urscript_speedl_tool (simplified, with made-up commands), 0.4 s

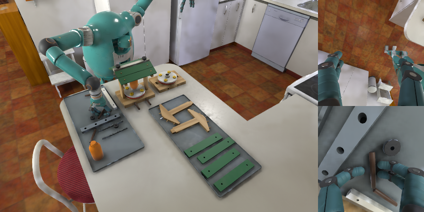R -341 870 835, 0 100 0, -97 0 24, 26, tips 0 -22 129, 12 21 130, -12 21 130. L 216 534 1664, 0 100 0, -64 0 -77, 126, tips 0 75 145, 12 -74 147, -12 -74 147. Base. Camera 874, 0 69 72, 100 0 0

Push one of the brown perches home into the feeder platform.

right: speedl(in_tool([0.001, 0.000, 0.004, 0.00, -0.01, 0.01]), a=5)
right: rq_move(230)
right: set_thumb([0.000, 0.009, -0.001])
right: set_index([0.000, -0.015, -0.001])
right: set_middle([0.000, -0.015, -0.002])
left: speedl(in_tool([0.000, 0.000, 0.000, 0.00, 0.00, 0.00]), a=5)
left: rq_move(0)
left: set_thumb([0.000, 0.000, 0.000])
left: set_index([0.000, 0.000, 0.000])
left: set_middle([0.000, 0.000, 0.000])
set_base([0.000, 0.000, 0.000])
